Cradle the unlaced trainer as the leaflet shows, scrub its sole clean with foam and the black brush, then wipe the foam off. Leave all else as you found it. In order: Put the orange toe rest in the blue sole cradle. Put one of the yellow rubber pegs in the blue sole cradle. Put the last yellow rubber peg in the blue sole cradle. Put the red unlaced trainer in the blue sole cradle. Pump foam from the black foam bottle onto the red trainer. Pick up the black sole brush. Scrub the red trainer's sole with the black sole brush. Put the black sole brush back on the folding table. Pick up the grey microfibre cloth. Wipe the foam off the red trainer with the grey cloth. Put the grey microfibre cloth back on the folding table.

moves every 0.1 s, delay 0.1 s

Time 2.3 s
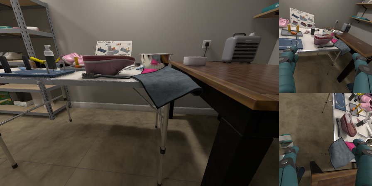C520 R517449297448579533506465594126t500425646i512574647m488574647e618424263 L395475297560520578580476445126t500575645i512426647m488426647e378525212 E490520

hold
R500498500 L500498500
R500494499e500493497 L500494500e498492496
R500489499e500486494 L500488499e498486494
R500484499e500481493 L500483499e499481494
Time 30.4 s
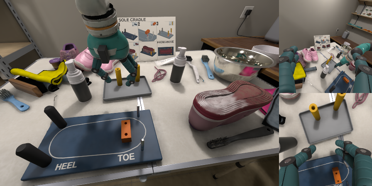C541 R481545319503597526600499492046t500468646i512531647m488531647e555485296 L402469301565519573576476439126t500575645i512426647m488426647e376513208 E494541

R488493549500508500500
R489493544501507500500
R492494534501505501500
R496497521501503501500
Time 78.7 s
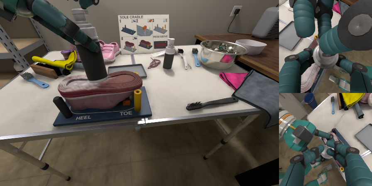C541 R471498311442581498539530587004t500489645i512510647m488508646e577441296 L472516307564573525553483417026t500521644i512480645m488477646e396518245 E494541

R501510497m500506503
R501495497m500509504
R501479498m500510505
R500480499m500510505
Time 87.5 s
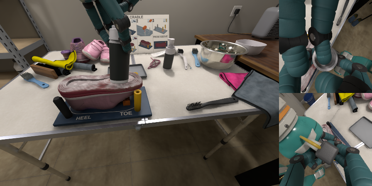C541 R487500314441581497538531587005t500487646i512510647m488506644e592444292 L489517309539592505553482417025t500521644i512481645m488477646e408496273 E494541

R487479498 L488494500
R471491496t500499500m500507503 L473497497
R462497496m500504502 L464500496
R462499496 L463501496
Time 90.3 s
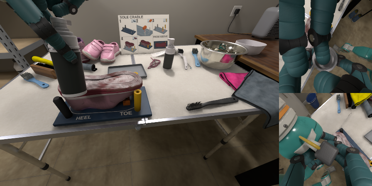C541 R463500301441581497538532587004t500487646i512510647m488506644e571439297 L465517297539592505553482417025t500521644i512481645m488477646e387498257 E494541

R501479499t500500499m500510504
R500491499t500499500
Rm500504501
Rm500502501
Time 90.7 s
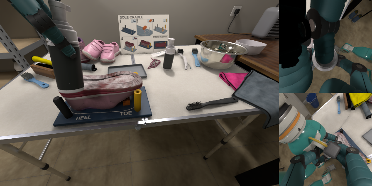C541 R464493301442581496539531587005t500490645i512510647m488514648e572436296 L465515298539592506554483417025t500521644i512481645m488477646e387497258 E494541

R500499501m500501501 L502501501
R508498512500500500500t500496502m500501500e506500499 L510501512
R518499525m500499500e514504498 L520502525
R516507521t500495502m500499499 L518502521
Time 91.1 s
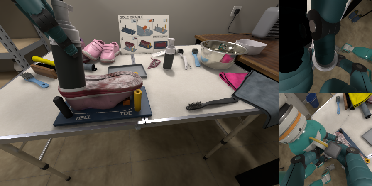C541 R466493304443582497539531587004t500491645i512510647m488514648e573436296 L467515300539592506554483417025t500521644i512481645m488477646e389496260 E494541

R506517508m500498499 L509501509
R499524499t500495502
R498524497500500499500m500500501
R500519497t500497501
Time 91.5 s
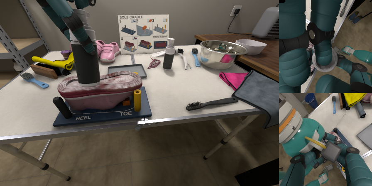C541 R469498309442581497538531587004t500488646i512510647m488509645e576440296 L471517305539592505554482417025t500521644i512481645m488477646e394497264 E494541

R501514497m500505503
Rm500508504
R500509496t500499500m500509504
R500494497t500500499m500510505
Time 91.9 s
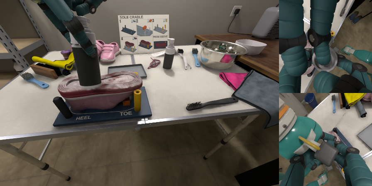C541 R469500309441581497538531587004t500486646i512510647m488505644e576442297 L471518305539592505553482417025t500521644i512481645m488477646e394497263 E494541

R501477499m500511505
R500478499t500500501m500510505
R499490499t500499501m500507503 L500498500499500501500
hold
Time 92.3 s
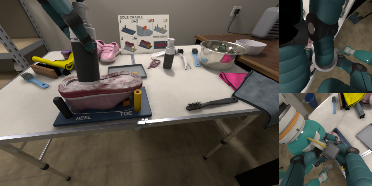C541 R470494309443582497539530587004t500490645i512510647m488512648e576439296 L471515305539592506553483417025t500521644i512481645m488477646e394496264 E494541

hold
R504497509t500496501m500503500 L505502509
R508499517500500501500m500502500 L509502517
R506509512t500495502m500501500 L508502513
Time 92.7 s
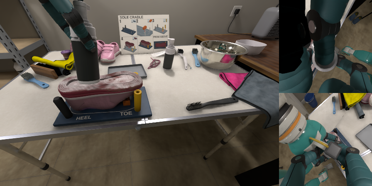C541 R471493311443582497539530587004t500491645i512510647m488514648e577439296 L472515307539592506554482417025t500521644i512481645m488477646e395496265 E494541

R502519503t500494502m500499500e501509502
R499524498m500499500e499508502
R499524497499500500500e498509502
R500519497
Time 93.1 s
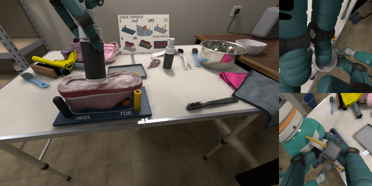C541 R472498314442581497538530587005t500488646i512510647m488509646e578442296 L474517310539592505554482418025t500521644i512481645m488477646e397496267 E494541

L502493502500500501500
hold
R500507497t500499500m500508504
R500490498t500499500m500509504
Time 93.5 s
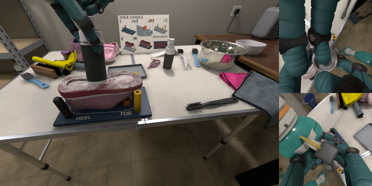C541 R472501314441581497538532587005t500487646i512510647m488506644e578443296 L474518309539592505553482417025t500521644i512481645m488477646e397496266 E494541

R501474499t500501500m500510505
R500478499
R499491499
hold
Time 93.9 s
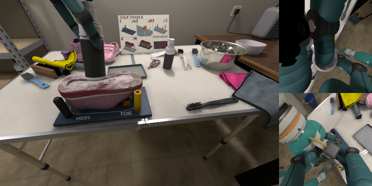C541 R472494314442582496538531587005t500490645i512510647m488513648e578440296 L474515310539592505553482417025t500521644i512481645m488477646e397495267 E494541

Rt500496501m500501500
R501497499
R509493500t500495501m500500499
R520490502m500499499
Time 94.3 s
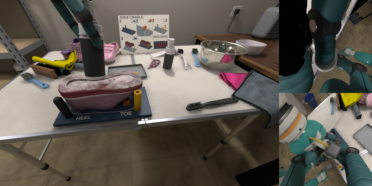C541 R473493314442582496539531587004t500491645i512510647m488514648e578440296 L474515310539592505554482417025t500521644i512481645m488477646e397495267 E494541

R534488504m500497499
R544488505t500501500m500497499 L499500501
R549494504501498498500t500502500m500497499e536497483 L494499508502498500500
R548504502501496496500e533499483 L488499517504495500500
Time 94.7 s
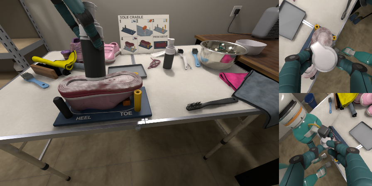C541 R486488315442581497539531587007t500487646i512510647m488512647e590439291 L474516310538592505554482417025t500521644i512481645m488477646e397495267 E494541

R544515501502493494500e526504486 L480499526505492499500
R542525501503490492500e520507489 L476499534507490498500
R540528500504489491500 L474499537508489498500
R540531499504490491500 L473501537508489499500
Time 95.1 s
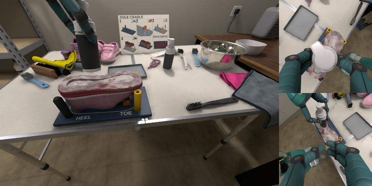C541 R506494316449586494532525592005t500488646i512510647m488510647e602440284 L466515322539591516562488423025t500521644i512481645m488477646e394494266 E494541

R540529499504490492500 L473499537509489499500e495501496
R540529500503490492500 L474499537509489498500
R539530499503490491500 L474500537508488498500
R539529499504490491500 L475503536508488499500
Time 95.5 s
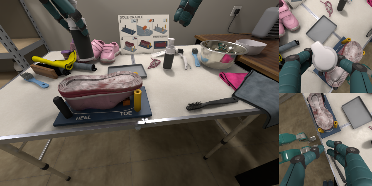C541 R525507315461592492519516597005t500489646i512510647m488510647e610444280 L455515339537586534574494433025t500521644i512481645m488477646e392494264 E494541

R540529499504490491500e511502490 L479515529507491499500
R540529499504490491500 L485529521505494499500
R539529499504490492500 L492539511
R539530499504490492500 L498544503501499500500e505522490
